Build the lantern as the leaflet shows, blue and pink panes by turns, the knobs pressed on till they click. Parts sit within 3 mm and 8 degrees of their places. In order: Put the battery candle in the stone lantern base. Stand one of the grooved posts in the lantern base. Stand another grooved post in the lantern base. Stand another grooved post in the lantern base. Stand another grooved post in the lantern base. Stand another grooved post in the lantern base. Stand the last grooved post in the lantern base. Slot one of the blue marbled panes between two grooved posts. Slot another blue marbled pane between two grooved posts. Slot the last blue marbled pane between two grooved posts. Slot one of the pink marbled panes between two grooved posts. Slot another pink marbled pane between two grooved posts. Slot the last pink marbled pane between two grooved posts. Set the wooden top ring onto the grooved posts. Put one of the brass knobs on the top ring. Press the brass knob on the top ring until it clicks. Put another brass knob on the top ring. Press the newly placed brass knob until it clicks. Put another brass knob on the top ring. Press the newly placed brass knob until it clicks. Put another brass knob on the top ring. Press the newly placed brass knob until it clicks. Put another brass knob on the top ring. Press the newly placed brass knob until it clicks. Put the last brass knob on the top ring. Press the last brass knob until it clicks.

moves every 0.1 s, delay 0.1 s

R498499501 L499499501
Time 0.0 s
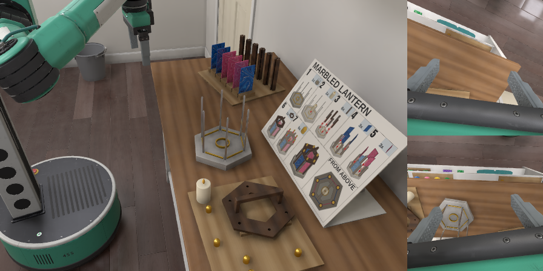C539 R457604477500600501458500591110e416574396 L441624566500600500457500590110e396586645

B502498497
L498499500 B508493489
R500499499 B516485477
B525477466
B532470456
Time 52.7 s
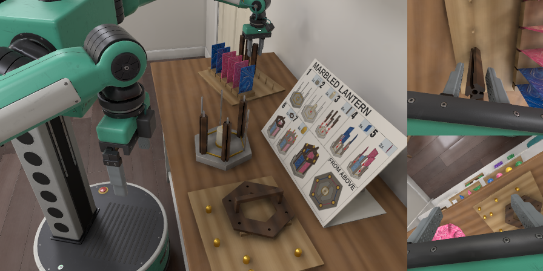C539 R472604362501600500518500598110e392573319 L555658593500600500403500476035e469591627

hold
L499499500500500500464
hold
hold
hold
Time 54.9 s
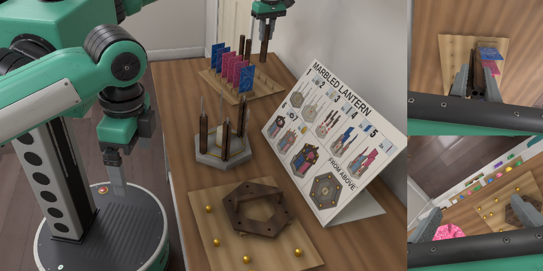C539 R472604362501600500518500598110e392574319 L555618540500600500408500462021e492577607

L494482449500496500500e522485469
L492484448500496500500
L490486447499496500500
L488490448499496500500
L487492448499496500500
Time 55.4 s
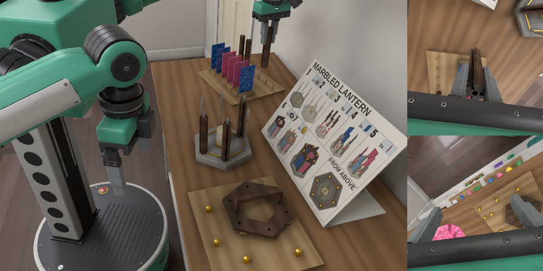C539 R472604362501600500518500598110e392574319 L552610512500600500411500455021e503571590

L485495448500496500500
L484497448500496500500e516491461
L482499448500496500500e514492461
L481500448499496500500e512493461
L481502449499496500500
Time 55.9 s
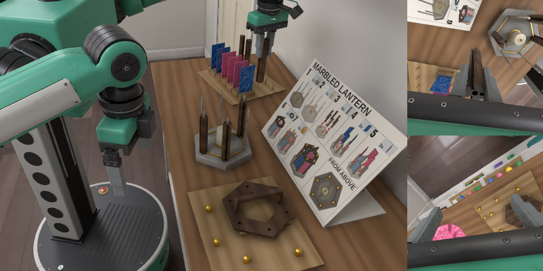C539 R472604362501600500518500598110e392573319 L543609484500600500414500448021e511566570

L481502450499496500500
L482502452500496500500
L483501456500497499500
L487501467499498499500
L491500479499499500500
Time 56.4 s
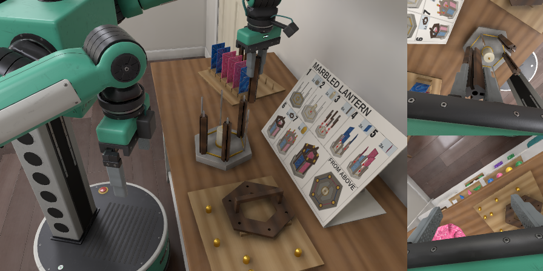C539 R472604362501600500518500598110e392573319 L536610461500600501418500443021e514565552

L495500491
hold
L499499501
hold
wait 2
L499499502
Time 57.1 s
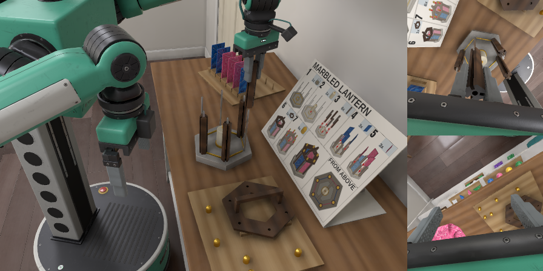C539 R472604362501600500518499598110e392573319 L534611457500600500418500443021e515565547

L499499503
hold
hold
hold
L499505501
L499510501
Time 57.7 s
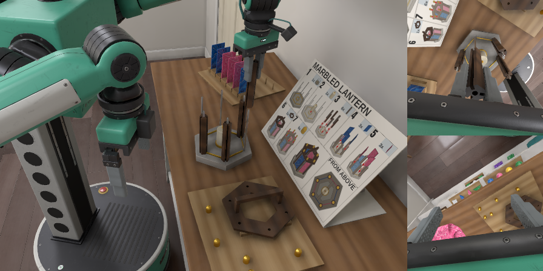C539 R472604362501600500518500598110e392573319 L534611457500600500418500443021e515565548

L499513501
L499515502
L499523502
L499532501
L499541501
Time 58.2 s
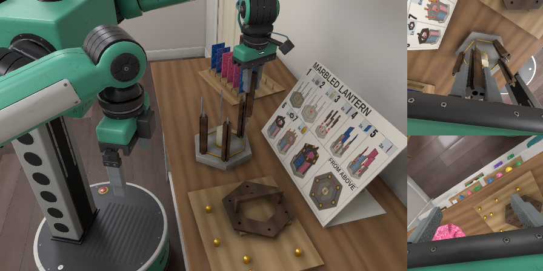C539 R472604362501600500518500598110e392573319 L534621457500600500418500443021e516569548

L500546501
L500548501
L499546501
L498539501e502518497
L499530501
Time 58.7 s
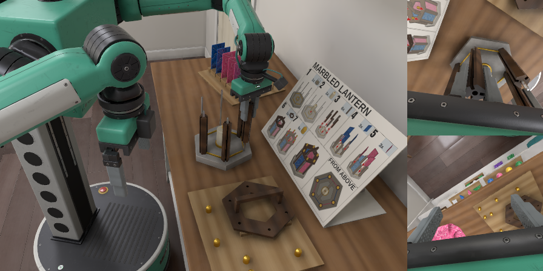C539 R472604362501600500518500598110e392573319 L535645457500600500418500443021e518581548

L499519501
L499512501500500500510
L499506501500500500509
hold
hold
